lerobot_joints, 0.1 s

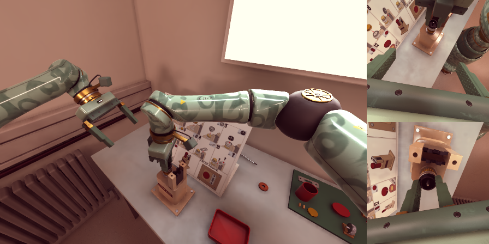R joints 106 0 -98 83 -113 100 -25, 454 67 164, 0 0 -100, -97 23 0, 27. L joints 95 52 -75 86 159 -108 -36, 505 209 261, -19 -62 -76, -96 29 0, 110. Torso joints 292. Base. Camera 172 3 543, 81 3 -59, 3 -100 0
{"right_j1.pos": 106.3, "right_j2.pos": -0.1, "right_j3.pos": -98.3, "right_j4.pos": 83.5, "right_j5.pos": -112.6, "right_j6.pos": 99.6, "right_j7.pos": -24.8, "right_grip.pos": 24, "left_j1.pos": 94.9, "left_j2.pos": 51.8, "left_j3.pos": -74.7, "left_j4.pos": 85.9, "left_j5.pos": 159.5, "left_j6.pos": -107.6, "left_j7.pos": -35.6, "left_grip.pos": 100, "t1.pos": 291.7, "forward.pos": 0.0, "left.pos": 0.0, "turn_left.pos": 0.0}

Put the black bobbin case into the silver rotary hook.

{"right_j1.pos": 106.4, "right_j2.pos": -0.1, "right_j3.pos": -98.2, "right_j4.pos": 83.5, "right_j5.pos": -112.5, "right_j6.pos": 99.7, "right_j7.pos": -24.8, "right_grip.pos": 38, "left_j1.pos": 94.9, "left_j2.pos": 51.8, "left_j3.pos": -74.7, "left_j4.pos": 85.9, "left_j5.pos": 159.5, "left_j6.pos": -107.6, "left_j7.pos": -35.6, "left_grip.pos": 100, "t1.pos": 291.7, "forward.pos": 0.0, "left.pos": 0.0, "turn_left.pos": 0.0}
